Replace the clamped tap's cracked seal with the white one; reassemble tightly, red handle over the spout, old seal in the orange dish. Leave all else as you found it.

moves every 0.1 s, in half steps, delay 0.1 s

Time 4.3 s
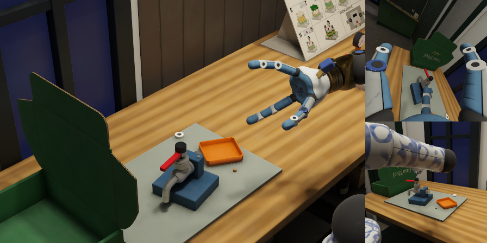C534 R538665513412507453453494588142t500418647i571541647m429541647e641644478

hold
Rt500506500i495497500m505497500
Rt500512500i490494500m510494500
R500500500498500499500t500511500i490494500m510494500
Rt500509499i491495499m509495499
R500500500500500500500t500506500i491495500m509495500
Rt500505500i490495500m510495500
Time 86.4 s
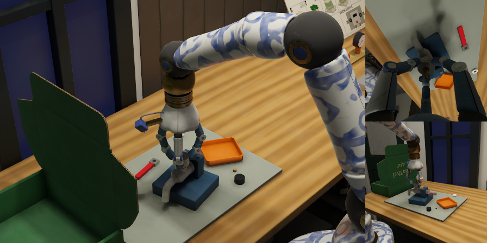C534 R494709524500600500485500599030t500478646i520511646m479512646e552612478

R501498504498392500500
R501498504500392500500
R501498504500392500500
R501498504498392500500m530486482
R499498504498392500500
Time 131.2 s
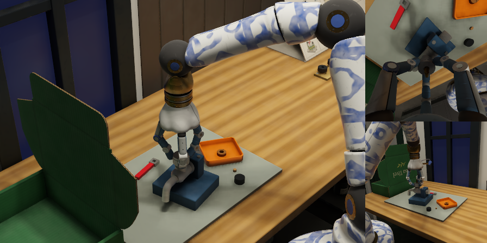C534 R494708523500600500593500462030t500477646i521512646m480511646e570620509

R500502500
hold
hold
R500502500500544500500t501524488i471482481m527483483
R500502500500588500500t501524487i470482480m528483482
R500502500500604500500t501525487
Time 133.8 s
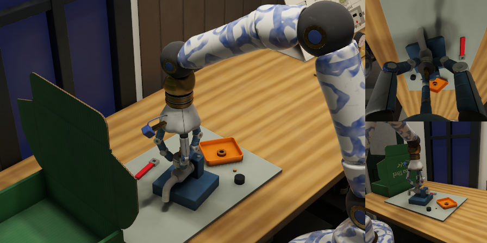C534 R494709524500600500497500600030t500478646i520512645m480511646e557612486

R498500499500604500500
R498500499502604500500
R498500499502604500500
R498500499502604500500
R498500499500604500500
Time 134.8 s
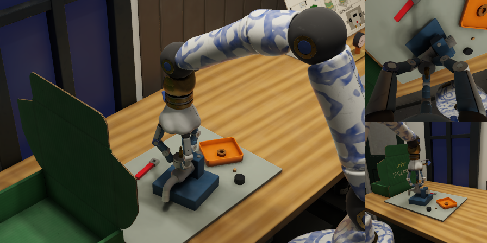C534 R494709524500600500593500464030t500478646i522511646m481512646e553612479

R500502498500556498500e467506463
R500502498500546498500e446514437
R500500498500536500500t501524488i470483481m527482482e448518436
R500500498500526500500t501522489i472485483m524484484e460518450
R500500498500516500500t500510496i486492494m512492494e474514469
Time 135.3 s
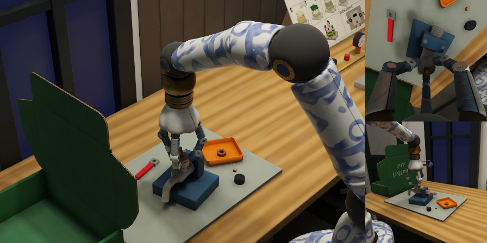C534 R494709524500600500571500429030t500477646i521511646m481511645e543615467

Rt500499500i500499500m501500500
R500500498500502500500i501500500m499500500
Rt500499500i501501500m499501500
Rt500499500i501501500m498501500
Rt500497500i502502500m497502500
Rt500493500i505504500m493503500
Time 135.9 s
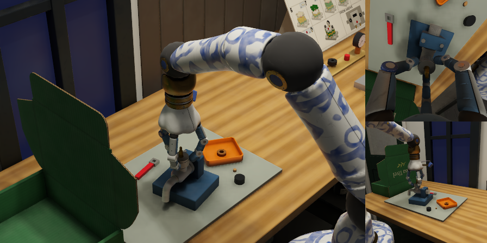C534 R494709523500600500568500427036t500474646i525512646m479513646e541616465

R500500500500496500500i504504500m494503500
R500500500500464500500i502503500
R500498500500424500500i500501500m497501500
R500498502500402500500
R500498502498396500500
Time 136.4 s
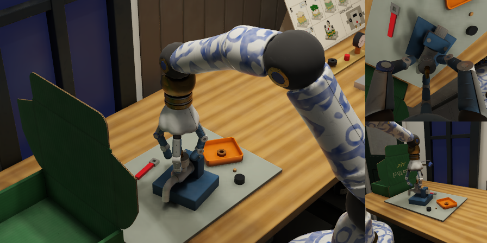C534 R494709523500600500591500458049t500467646i529516646m472516646e544615467

R500500500498396500500
R502500500500396500500
R502498500500396500500
R500498500498398500500
R500498500498398500500
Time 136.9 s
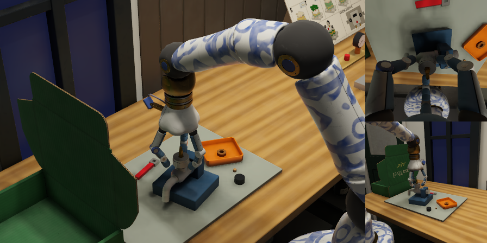C534 R494709523500600500585500553050t500467646i529516646m471516646e547613472

R500500500498396500500
R500500500498396500500
R500500502498398500500
R500498500500398500500
R500498500500396502500
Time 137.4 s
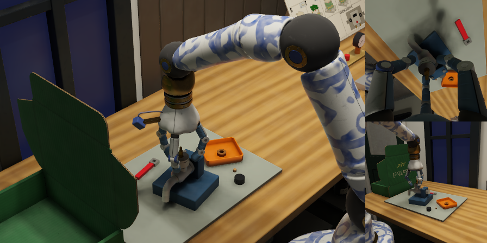C534 R494709523500600500503500600050t500467646i529516646m471516646e550613476

R500500500498396500500
R500500500498398499500
R500500500498398500500
R502498500498396500500
R502500501500396500500
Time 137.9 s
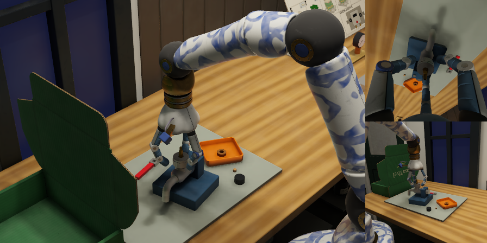C534 R494709523500600500418500558050t500467646i529516646m471516646e553612479

R500500500500396500500
R500498500498396500500
R500498500498398500500
R500500502500398500500
R500500500500396500500
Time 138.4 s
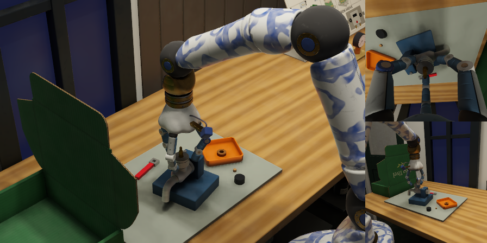C534 R494709523500600500407500464050t500467646i529516646m471516646e555612482

R500500500498396500500
R500500500498396500500
R500498500500396500500
R500498500500398500500
R500500500500398500500
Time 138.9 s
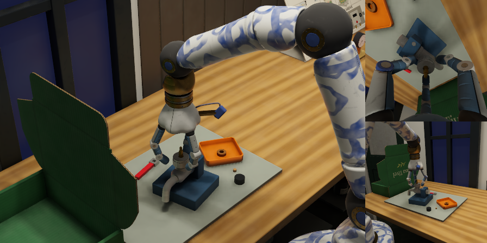C534 R494709523500600500479500402050t500467646i529516646m471516646e558612485

R500500500500396500500
R502500500498396500500
R502500500498398500500t500501500i499500500m501500500e504500507
R500500500500416500500t500504500i496498500m504498500
R498498499500440500500
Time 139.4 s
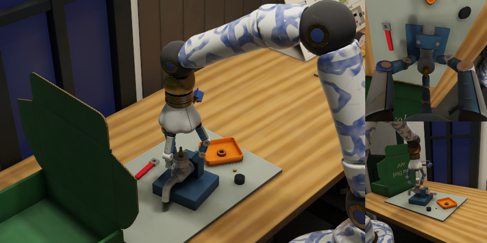C534 R494709523500600500568500427049t500468646i528516646m472516646e559612488

R500500500500452498500t500504500i496498500e518506533
R502502501500456498500t500504500i496498500m503498500e536516568
R501500504500462500500t500504500i496498500m503498500e544522574
R498498500499478502500t500504500i496497500m503498500
Rt500499500i496497500m503498500
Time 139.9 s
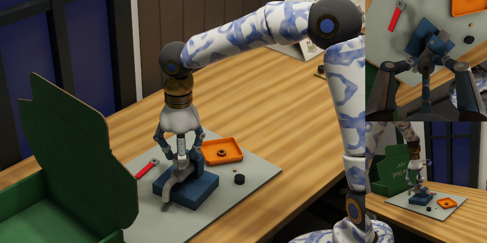C534 R494709524501600500592500461036t500474646i522513646m477513646e566616500

R500498498t500501500i498499500m501500500
Rt500510496i488493494m511494495
R500500498500514500500t500513495i484491492m514492493
R500500498502554500500t500513494i483490491m516491492
R500498498502588500500t500515494i480489489m518489491
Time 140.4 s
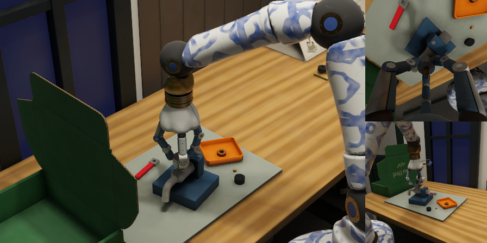C534 R494709524500600500589500454032t500476646i521512646m479512645e565615499

R500498498500602500500t500517492i477487487m520488489
R500498500500604502500t500520491i474486485m523486487
R500498498502604500500t500522489i471485482m525485484
R500498498502604500500t500524488i469484480m527484483
R500498498502604500500
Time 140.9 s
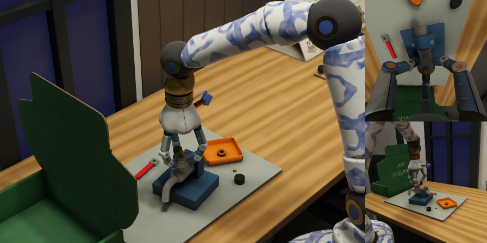C534 R494709524500600500512500401031t500477646i521511646m480511645e562613494

R500498498502604500500
R500498498500604500500
R500498498500604500500
R500498498502604500500
R500498498502604500500
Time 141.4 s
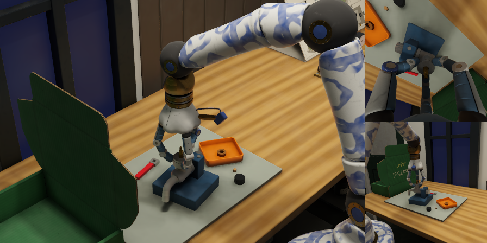C534 R494709524500600500424500435030t500477646i520511646m480511645e560613489

R500498498500604500500
R500498498500604500500
R500498498502604500500i472483481
R500498498502604500500
R500498498502604500500
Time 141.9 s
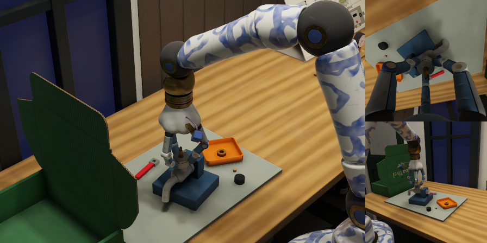C534 R494709524500600500404500528030t500477646i519512646m479511645e557612486

R500496498500604500500m529486482
R500496498500604500500
R500498498502604500500
R500496498502604500500
R500496498502604500500
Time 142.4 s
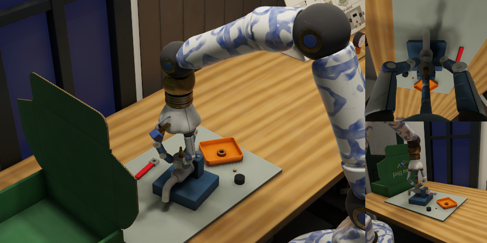C534 R494709524500600500471500596030t500477646i520512646m479512645e555612482

R500498498502604500500
R500496498500604500500e497500495
R500496498500604500500
R500498498502604500500
R500496498502604500500
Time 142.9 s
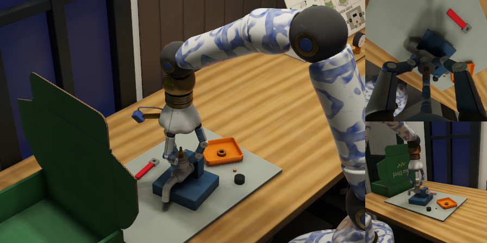C534 R494709524500600500564500577030t500478646i520512646m480512645e553612480

R500496498502604500500
R500496498502604500500
R500496498500604500500
R500496498500604500500i470483480m527483482
R500496498502596500500
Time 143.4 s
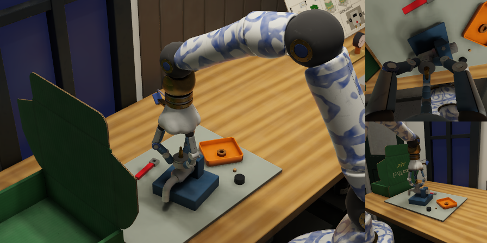C534 R494709524500600500599500488030t500478646i521512646m481513645e551612477

R500496498502576500500
R501498498500556500500e482504477
R501498498498544500500e460514452
R499496496500534500500e455518447
R499496496502524500500t500518492i476488487m521487488e463516457
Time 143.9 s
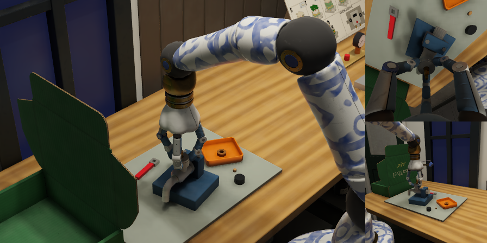C534 R494709524500600500575500434030t500477646i521512646m480512645e544615468

R499496496500514500500t500506498i491496497m507495497
Rt500499500i500501500m499500500
Ri500501500
R500498498t500499499i500501499m498501499
Rt500499499i500501499m498501500
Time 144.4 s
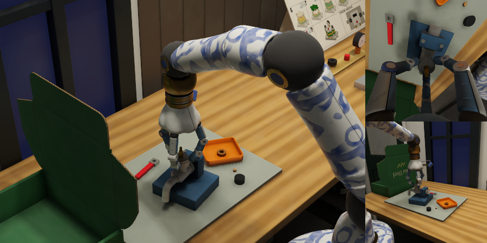C534 R494709523500600500568500427035t500475646i524513647m479513646e542616465

Rt500495499i503503499m495503500
Rt500493500i504504499m494503501
R500500500500488500500t500494501i504504500
R500500502500448500500t500497501i502502501m497502501
R502500501500412500500i501500501m498501501
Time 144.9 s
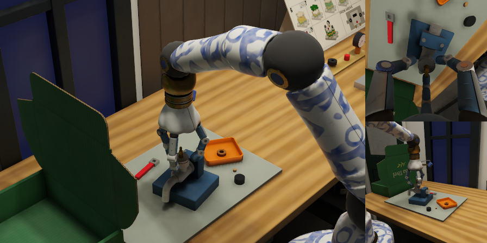C534 R494709523500600500575500434048t500468646i528517646m473516646e543615466

R502500501500398500500
R500500500500396500500
R500498500498396500500
R500498500498396500500
R500500500500398500500
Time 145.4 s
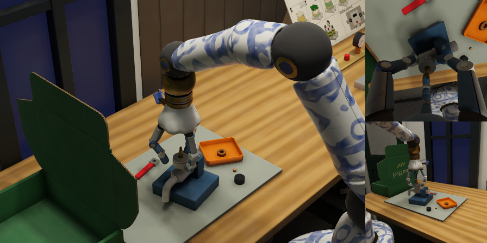C534 R494709523500600500597500524050t500467646i529516647m472517647e547614471

R500500500500398500500
R502500501498396500500
R500500502498396500500
R500500500500398500500
R500498500500398500500
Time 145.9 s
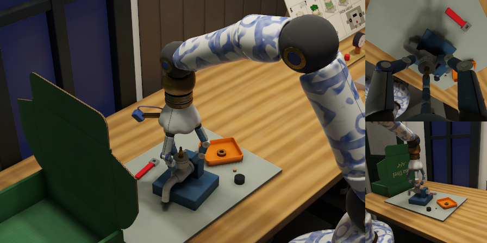C534 R494709524500600500534500594050t500467646i529516647m472517647e550613475

R500498500498396500500
R500500500498396500500
R500500500498396500500
R502500500498396500500
R500500500498398500500
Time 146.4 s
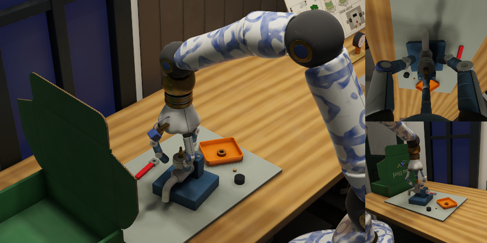C534 R494709523500600500440500580050t500467646i529516647m472517647e553612478

R500500500500398500500
R500500500500396500500
R500500500498396500500
R500498500498396500500
R500500500500396500500
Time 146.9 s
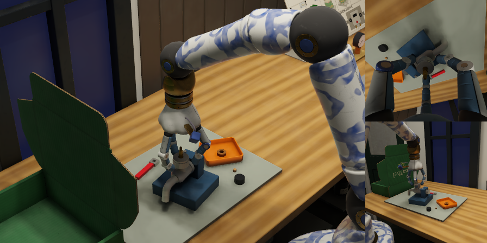C534 R494709523500600500400500494050t500467646i529516647m472516647e555612482

R500500500500396500500
R500500500500398500500e503500505
R500500502500398500500
R500500500500396500500
R502500500498396499500
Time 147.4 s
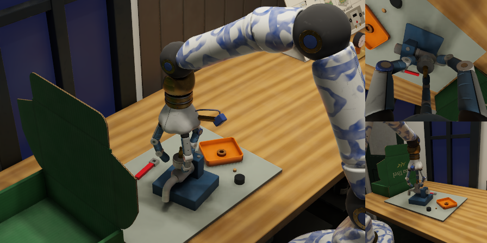C534 R494709523500600500450500414050t500467646i529516647m472516647e556612484

R502498500498396499500
R500498500498398500500
R500500500500398502500
R500500500500396500500
R500500500500404500500t500504500i496498500m504498500
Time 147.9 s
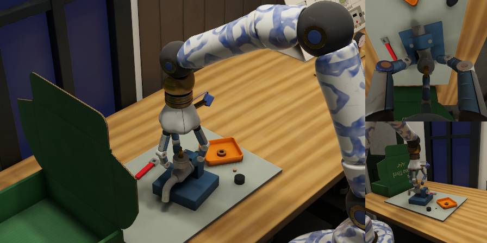C534 R494709523500600500544500410050t500467646i529516647m472516647e559612487

R500500500498426500500t500505500i495498500m505497500
R500500500498444500500t500505500i495497500e510504516
R500502500500452500500t500505500i495497500m505497500e525510546
R500502502500456500500t500505500i495497500m505497500e542522574
R501498504500470500500t500505500i499500500m505497500e535520562
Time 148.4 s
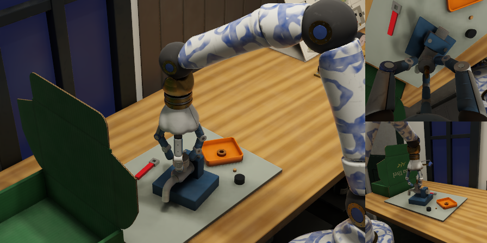C534 R494709523501600500589500454037t500474646i523514647m478513647e564615497

Rt500501500i498498499m502499499
R500498498500498500500t500510496i486491493m516491492
Rt500518491i475485486m526486485
Ri476486487
hold
Rm524488487
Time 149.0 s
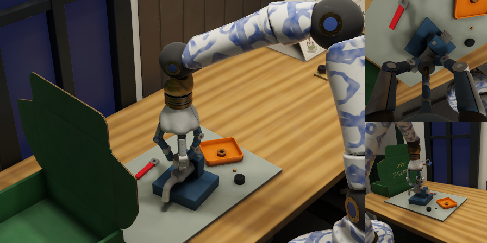C534 R494709523500600500592500462032t500477646i521512646m479511647e566616501

R500496500
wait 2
R500494500500546500500t500517492i476487487m525487486
R500496500500592502500i475487486m525487485
R500496498502608501500t500519491i473486485m527486484
R500494498502608500500t500521489i470484482m529485481
R500494498500608500500t500524488i468483480m531484479
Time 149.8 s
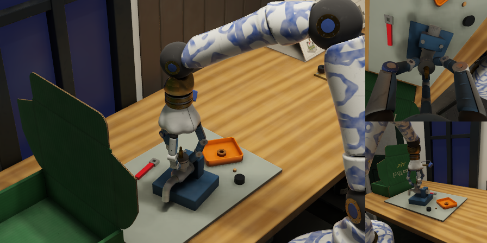C534 R494709523500600500550500414031t500476646i522512646m480511646e564614496

R501494498502610500500
R501494498502610500500
R501494498502608500500
R501494498502608500500
R500494498502610500500
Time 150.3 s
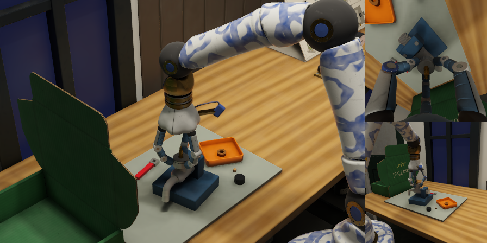C534 R494709524500600500452500413031t500476646i521512646m480511646e561613491

R500494498502610501500
R499494496502608501500
R499494496500608500500
R499494496500608500500
R499494496502608500500
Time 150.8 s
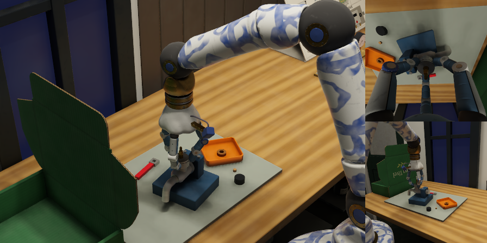C534 R494709524500600500400500498031t500476646i521512646m480511646e558612487

R499494496502610500500
R499494496502610500500
R500494498502608500500i470484481m533485479
R500494498500608500500
R500494498500610500500
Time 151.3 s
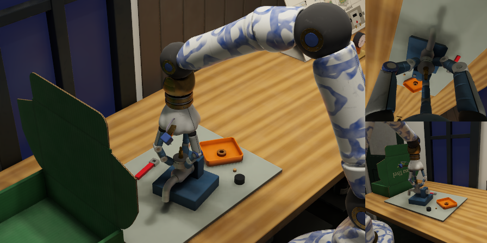C534 R494709524500600500447500585031t500477646i520513646m479511646e556612483

R497494497502610500500
R498494499502608500500
R500494498502608500500
R500494498502608500500
R500494498500610500500
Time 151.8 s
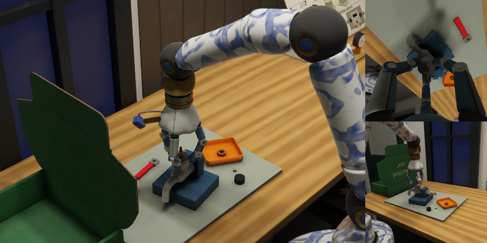C534 R494710524500600500546500589031t500477646i520513646m479512647e554612480

R500494498500610500500
R500494498502608500500
R500494498502606500500e498500492
R500494498500594500500
R500494500500578500500
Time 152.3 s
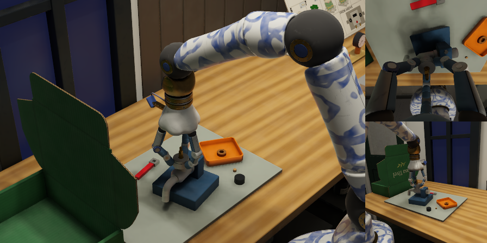C534 R494710523500600500600500508031t500477646i522513647m480513647e552612478

R500494500500562500500i467484480m531482478
R500494500500548500500i465486479
R502494500500538500500t500522488i464488479m527479479
R502494500500532500500
R502494500500520500500i463490479m526477479
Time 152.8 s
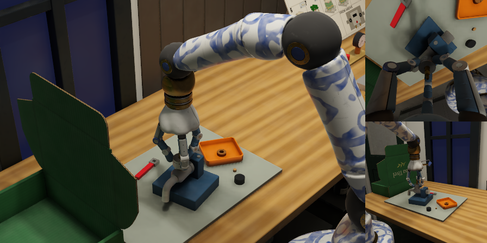C534 R494710523500600500591500459031t500478646i524509647m484516646e551613476

hold
Ri462491478m525476479
hold
Rt500517492i470490484m522483485
R502494500500502500500t500506498i489498497m508493497
R502494500500504500500t500499500i501500500m500501500
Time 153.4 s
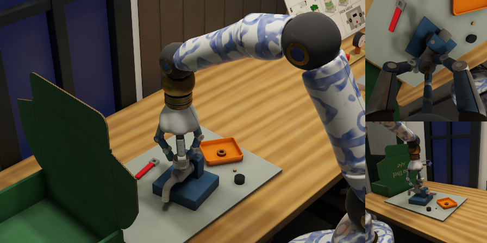C534 R494710523500600500589500455031t500478646i524509647m484516646e551613476

Rt500499500i501501500m499501500
Rt500499499m499501499
Rt500499499i501502499m498501499
Rt500495500i504504500m493502500
Rt500490500i505506500m490502500
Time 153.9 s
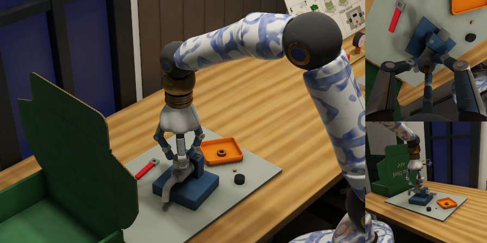C534 R494709523500600500588500453037t500474646i526511647m481518646e551612476

Rt500493501i503505500m491500500
R500502500
Rm497499500
Ri500501500m499499500
R500500500
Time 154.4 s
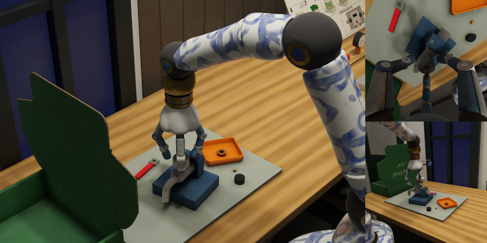C534 R494709523500600500588500453052t500466647i530517647m471517646e551613476

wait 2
R500484500
R500466500
R500444500
R500432500
R500440500
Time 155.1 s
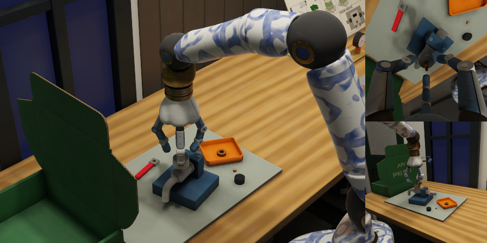C534 R494700523500600500588500453052t500466647i530517647m471517646e554611474

R500460500
R500480500
hold
hold
R500500500
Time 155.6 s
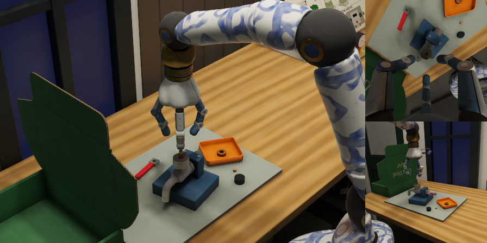C534 R494693523500600500588500453052t500466647i530517647m471517646e555610474

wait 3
Rt500493502i506504502m494503502
Rt500479504i519512504m481511504
Rt500464502i532519502m467519502
Rt500461498i534519498m466519498
Rt500474496i523513496m476513496
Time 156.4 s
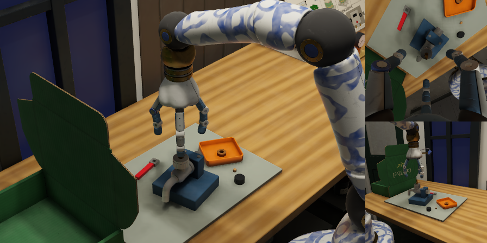C534 R494693523500600500588500453122t500431650i559534650m441534650e555610474

Rt500487497
hold
Ri502501499
R499500502t500506500i499499500m502499500
R490502511t500513500i493496500m507496500
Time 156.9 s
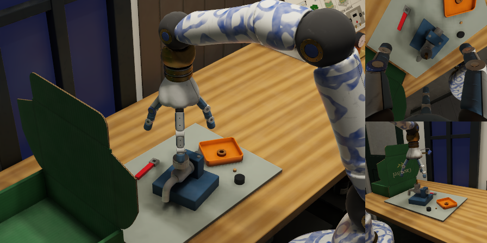C534 R494693523500600500588500453142t500419647i570540647m430540647e555610474

R480506521i490495500m510495500
R469508534500502500500t500509499i491495499m509495499
R462510542t500506499i492495499m509495499
R461512544500504500500t500505500i491495500m509495500
R461514544t500505500i490494500m510494500
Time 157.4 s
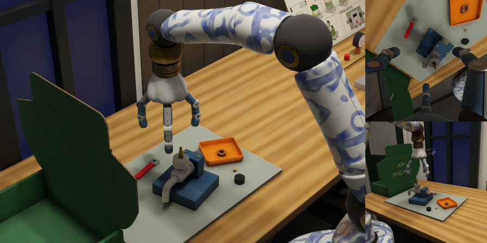C534 R485695533501600499588499452113t500435647i556532647m445532647e545617480

R461518542502502501500t500506500i490494500m511494500
R462522542502502501500t500507500i490494500m510494500
R467530536500504502500t500508500i490494500m510494500
R472538531t500508500i490494497m510494496
R479544523t500508500i490494493m510494493
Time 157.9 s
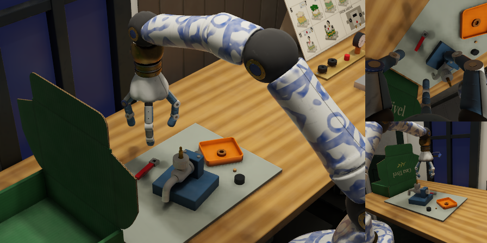C534 R476703543500600500586499450081t500446647i540523646m460523646e534627489

R484550518t500508500i490494489m511494489
R490552511500502500500t500509498i489494489m511494490
R497554505t500511493i491495493m509495493
R500556502502502501500t500512490i497498497m503498497
R500554500t500512489i498499499m502499499
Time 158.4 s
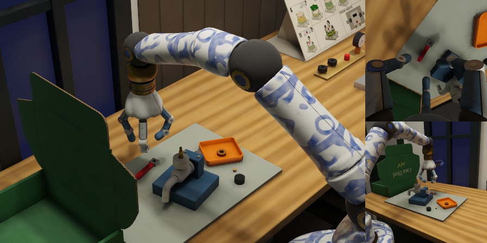C534 R473718546500600500586500448048t500462640i525514633m475514633e530633492

R500544498t500511492i498499499
R500534498t500506499i493496497m506496497
R500518500t500494505i499499500m501499500
Rt500497500
Rt500501497
